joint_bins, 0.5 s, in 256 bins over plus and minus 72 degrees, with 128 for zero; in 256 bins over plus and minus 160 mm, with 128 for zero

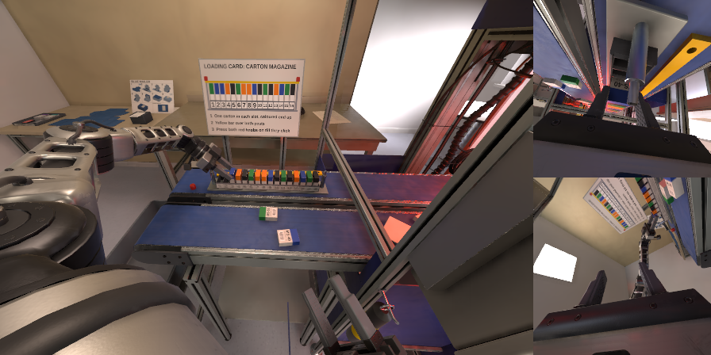R joints 17 45 -83 132 -103 -28 56, 252 43 1055, 47 84 26, -24 40 -88, 57. L joints 71 74 -92 56 146 -67 -95, 475 489 964, 38 -59 -71, 84 54 0, 43. Torso joints 486. Base. Head 36 38. Camera 110 51 1372, 64 46 -61, 59 -81 0

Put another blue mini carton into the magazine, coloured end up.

128 128 128 128 128 128 128 132 127 127 128 126 129 127 127 130 128 128 128 128 128 128
